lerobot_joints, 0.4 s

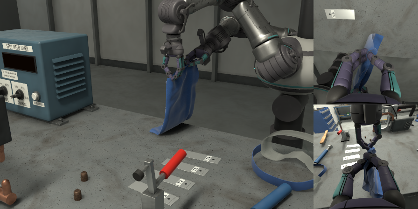R joints 112 -19 85 82 60 17 -35, 232 301 1068, 10 94 -32, 99 -10 1, 0, tips 0 1 95, 8 2 98, -8 10 96. L joints 145 -10 -66 103 37 -73 109, 246 371 1046, 0 0 -100, 100 2 0, 0, tips 0 8 96, 8 -2 97, -8 -2 96. Torso joints 288. Camera -191 1132 1272, 51 -79 -33, -84 -54 -2
{"right_j1.pos": 111.7, "right_j2.pos": -19.2, "right_j3.pos": 85.0, "right_j4.pos": 81.9, "right_j5.pos": 60.1, "right_j6.pos": 17.4, "right_j7.pos": -35.0, "right_grip.pos": 0, "right_thumb_x.pos": 0.0, "right_thumb_y.pos": 1.1, "right_thumb_z.pos": 94.9, "right_index_x.pos": 7.6, "right_index_y.pos": 1.6, "right_index_z.pos": 97.8, "right_middle_x.pos": -7.6, "right_middle_y.pos": 10.4, "right_middle_z.pos": 95.6, "left_j1.pos": 145.2, "left_j2.pos": -9.7, "left_j3.pos": -65.8, "left_j4.pos": 102.8, "left_j5.pos": 36.7, "left_j6.pos": -73.3, "left_j7.pos": 108.7, "left_grip.pos": 0, "left_thumb_x.pos": 0.0, "left_thumb_y.pos": 7.9, "left_thumb_z.pos": 95.8, "left_index_x.pos": 7.6, "left_index_y.pos": -1.8, "left_index_z.pos": 96.7, "left_middle_x.pos": -7.6, "left_middle_y.pos": -1.5, "left_middle_z.pos": 96.5, "t1.pos": 287.8}

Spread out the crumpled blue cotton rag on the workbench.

{"right_j1.pos": 96.1, "right_j2.pos": -20.6, "right_j3.pos": 88.1, "right_j4.pos": 87.5, "right_j5.pos": 39.5, "right_j6.pos": 22.6, "right_j7.pos": -29.6, "right_grip.pos": 0, "right_thumb_x.pos": 0.0, "right_thumb_y.pos": 6.3, "right_thumb_z.pos": 92.4, "right_index_x.pos": 7.6, "right_index_y.pos": -6.1, "right_index_z.pos": 94.0, "right_middle_x.pos": -7.6, "right_middle_y.pos": 9.0, "right_middle_z.pos": 94.4, "left_j1.pos": 146.8, "left_j2.pos": -7.5, "left_j3.pos": -65.5, "left_j4.pos": 114.5, "left_j5.pos": 38.1, "left_j6.pos": -62.7, "left_j7.pos": 100.5, "left_grip.pos": 0, "left_thumb_x.pos": 0.0, "left_thumb_y.pos": -6.5, "left_thumb_z.pos": 88.4, "left_index_x.pos": 7.6, "left_index_y.pos": 9.0, "left_index_z.pos": 91.0, "left_middle_x.pos": -7.6, "left_middle_y.pos": 8.9, "left_middle_z.pos": 90.9, "t1.pos": 287.7}
